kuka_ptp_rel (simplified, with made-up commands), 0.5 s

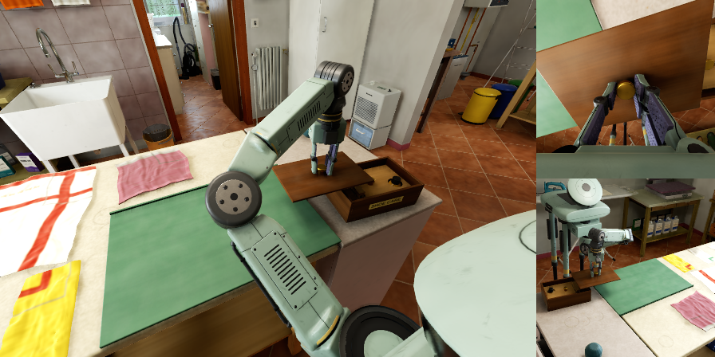R joints -26 121 70 87 59 109 -49, 646 -205 156, 0 0 -100, -40 -92 0, 28. Torso joints 605. Base. Camera 204 181 567, 71 -34 -62, -45 -89 -3

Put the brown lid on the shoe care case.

PTP_REL {A1 16.18, A2 0.63, A3 1.97, A4 -8.24, A5 2.40, A6 2.47, A7 -6.57}
GRIP(20.5)
